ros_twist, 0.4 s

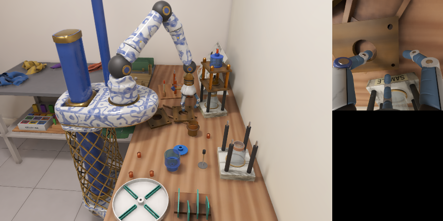R 387 213 41, -1 0 -100, 49 87 -1, 78, tips 0 -47 146, 41 23 147, -40 23 147. Base. Camera 368 -997 762, -8 84 -53, 100 9 -1

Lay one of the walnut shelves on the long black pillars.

twist: {linear: {x: -0.002, y: -0.001, z: -0.031}, angular: {x: 0.00, y: 0.00, z: 0.00}}
gripper: {position: 0.078}
thumb: {thumb_x: 0.000, thumb_y: 0.000, thumb_z: 0.000}
index: {index_x: 0.000, index_y: 0.000, index_z: 0.000}
middle: {middle_x: 0.000, middle_y: 0.000, middle_z: 0.000}
cmd_vel: {linear: {x: 0.000, y: 0.000}, angular: {z: 0.000}}
